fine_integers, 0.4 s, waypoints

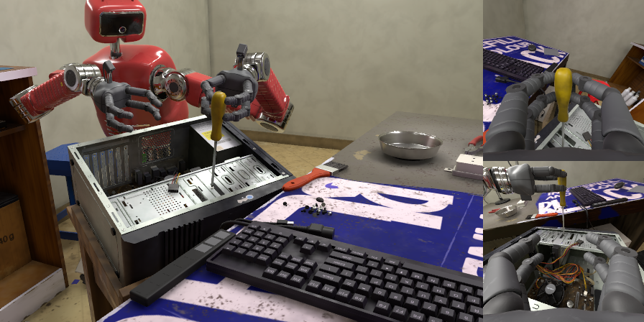R 584 411 867, 22 93 -31, 96 -27 -13, 70, tips 18 -43 146, 18 43 147, -18 43 147, -18 -43 147. L 652 651 920, 97 9 -20, 13 -98 17, 20, tips 18 17 146, 18 -18 145, -18 -16 146, -18 17 146. Camera 1417 1043 1104, -86 -39 -33, -40 91 -2
58373,41066,86723,-16911,-11640,-11016,7011,1842,-4335,14637,1842,4275,14665,-1842,4276,14665,-1842,-4275,14665,65230,65130,91969,23765,3278,19489,1958,1816,1744,14552,1842,-1814,14528,-1842,-1649,14553,-1842,1701,14552

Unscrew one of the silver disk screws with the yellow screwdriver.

58433,41088,86652,-16920,-11638,-11009,7056,1842,-4398,14693,1842,4287,14699,-1842,4287,14699,-1842,-4286,14699,65381,64985,91540,26492,8612,20289,462,1747,-952,13156,1942,1894,12428,-1742,2046,12351,-1742,-2000,12352
